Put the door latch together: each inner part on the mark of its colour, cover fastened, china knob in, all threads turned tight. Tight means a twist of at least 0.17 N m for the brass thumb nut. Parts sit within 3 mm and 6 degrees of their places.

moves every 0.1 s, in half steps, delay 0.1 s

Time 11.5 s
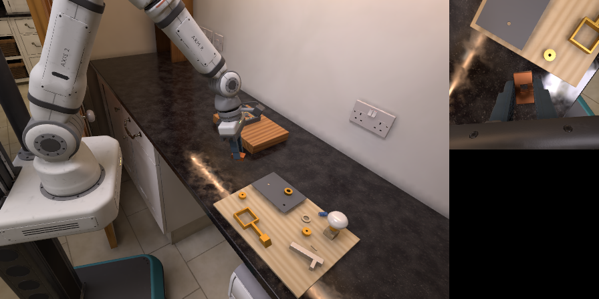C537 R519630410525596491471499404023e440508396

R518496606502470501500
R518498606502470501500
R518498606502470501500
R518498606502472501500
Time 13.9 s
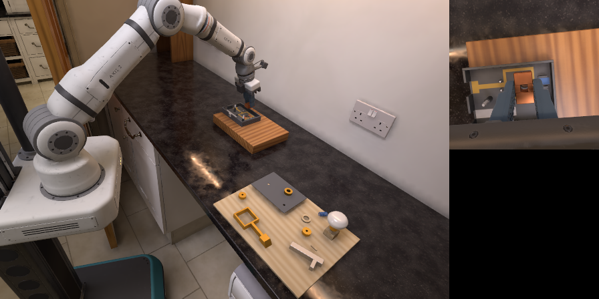C537 R536635505524596517557501418023e460539438

R496540498
R496536498
R496530498
R496526498
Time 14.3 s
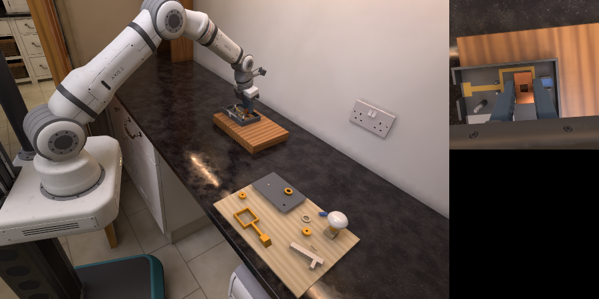C537 R536643504524596517557500418023e461542440

R498522499
R500518500
R500510500
hold
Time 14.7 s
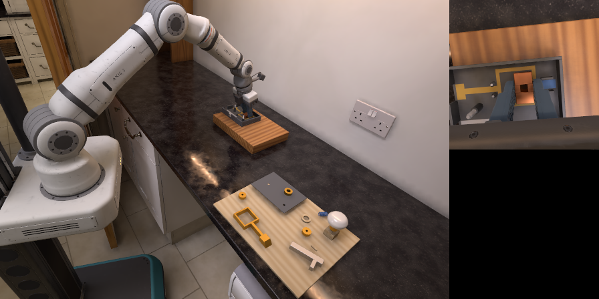C537 R536647504524596517557500418023e462544441

hold
R500504500500500500510
R500504500500500500504
hold
hold
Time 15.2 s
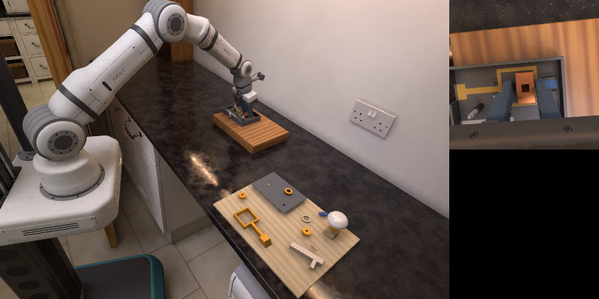C537 R535647505524596517557500418031e462544441

hold
hold
R494478493
R490454489
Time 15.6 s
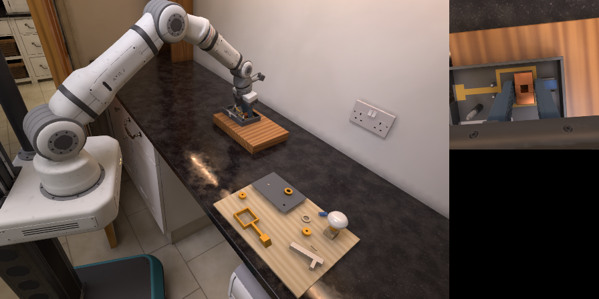C537 R536648504524596517557500418026e462544441

R491434473499496497500
R492434456497492496500
R496456429495482496500
R499478404492472494497
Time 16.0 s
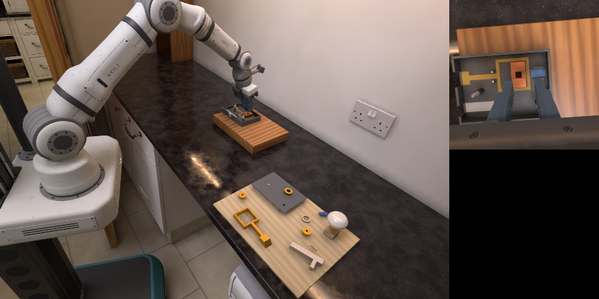C537 R534637499525595517559499419027e458535436

R500490394491468491500
R500490392489466490500
R500492394488466492500
R500494392488468492500
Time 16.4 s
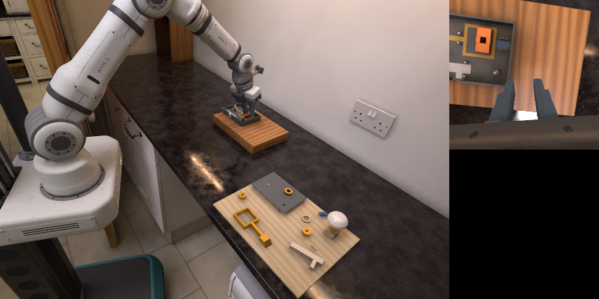C537 R534633478527595517575491434024e455525424

R500496392486468491500
R499494391486468493500
R499496391486468493500
R499498391485468495500
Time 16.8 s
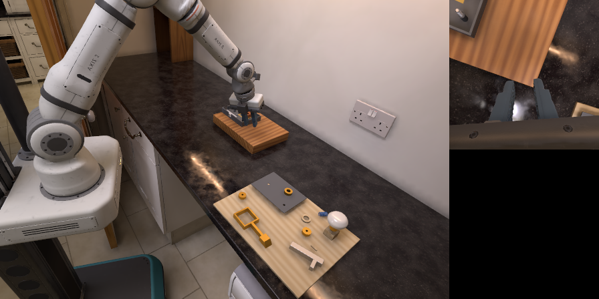C537 R533632456528595515587481455024e452518413

R500500392483468494500
R500500392483468494500
R499500391482468496500
R499500391481470498500
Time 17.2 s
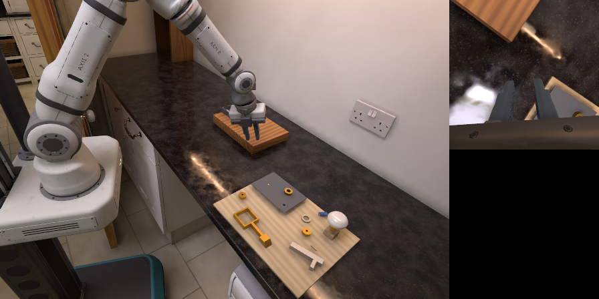C537 R533632433529595511594473479024e450514403

R498500393479470499500
R500502394478470500500
R499502395477470502500
R498504397476472504500
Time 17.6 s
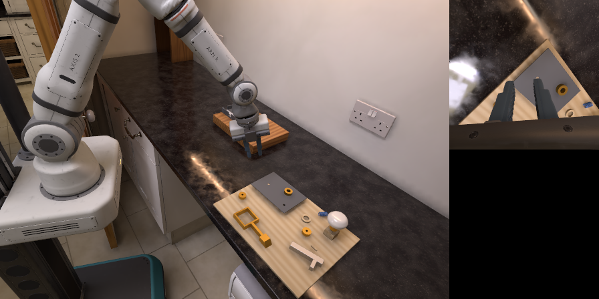C537 R532632410528596504596471505024e449512394

R497504403475472506500
R498506406476474509500
R499506409475476510500
R496508410474476512500
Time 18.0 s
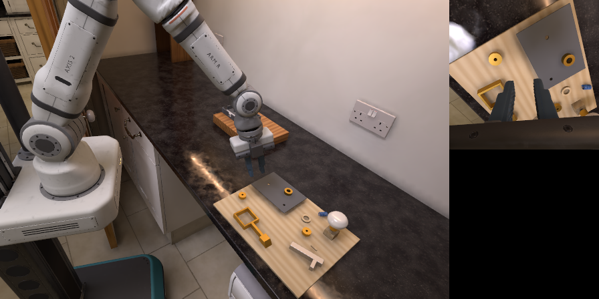C537 R532633389524597493593478529024e450512388

R496512412474476512500
R496520414475476510500
R498542424480482510500
R500560440485488508500
